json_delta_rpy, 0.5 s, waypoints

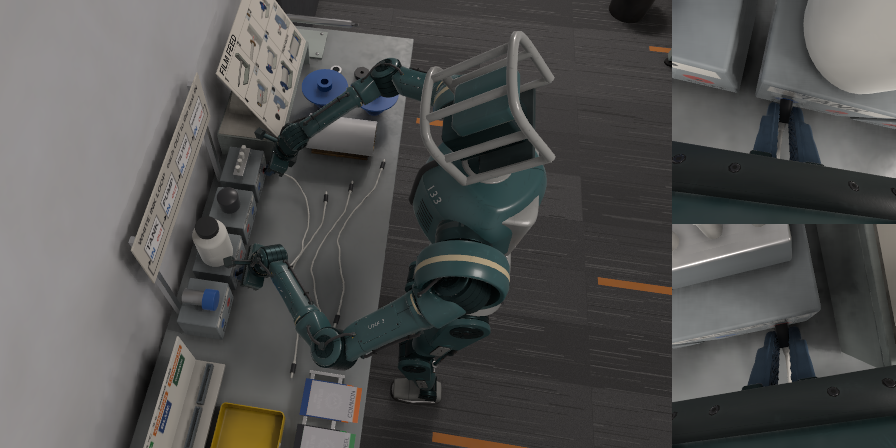R 583 -252 53, 45 -3 -89, 1 -100 3, 12. L 580 98 54, 51 -10 -86, 1 -99 12, 12. Base. Camera 212 713 1532, 8 -48 -87, -99 -16 0

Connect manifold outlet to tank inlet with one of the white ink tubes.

{"right": {"position": {"x": -2.2, "y": -0.3, "z": 1.0}, "rotation": {"roll": -0.1, "pitch": 0.0, "yaw": -0.1}, "grip": 0.28}, "left": {"position": {"x": -0.9, "y": 0.3, "z": 1.0}, "grip": 0.28}, "base": {"forward": -0.6, "left": 0.0, "turn_left": 0.0}}
